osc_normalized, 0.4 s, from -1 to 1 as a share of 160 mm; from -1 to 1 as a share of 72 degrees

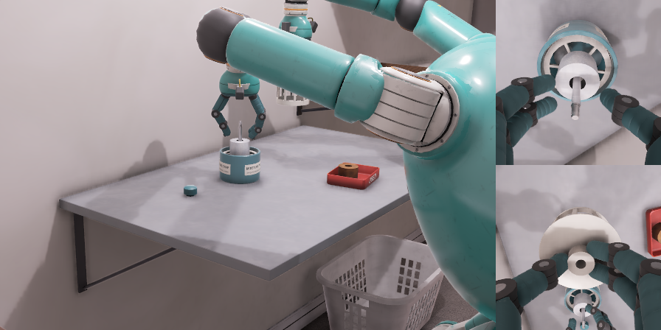R 594 -185 953, 0 0 -100, -100 1 0, 15, tips 0 -16 145, 12 15 146, -12 16 146. L 597 18 849, 10 -14 -98, 80 60 -1, 40, tips 0 29 145, 12 -29 147, -12 -28 146. Base. Camera -360 1195 1206, 60 -75 -28, -78 -62 2

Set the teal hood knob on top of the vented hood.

[0.011, 0.508, -0.007, -0.002, -0.006, 0.001, 0.99, 0.000, 0.000, 0.000, 0.000, 0.000, 0.000, 0.000, 0.000, 0.000, 0.001, 0.273, 0.106, 0.023, 0.020, 0.064, 0.14, 0.000, 0.033, 0.000, 0.000, -0.034, 0.000, 0.000, -0.032, 0.000, 0.000, 0.000, 0.000]
